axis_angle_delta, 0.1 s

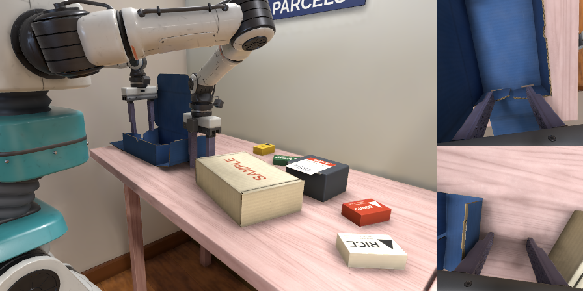R 432 -204 814, 0 2 -100, -22 -98 -1, 67. L 507 150 881, 2 0 -100, -98 22 -2, 65. Base. Camera -207 -701 1110, 80 54 -27, 56 -83 1

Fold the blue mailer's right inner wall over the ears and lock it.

right position: 0.5 1.2 -0.4; rotation: -0.82 -0.43 0.37 0.1
left position: 0.2 0.3 -1.6; rotation: 0.13 0.97 0.19 1.3; gripper: 6.6
base: 0.0 0.0 0.0
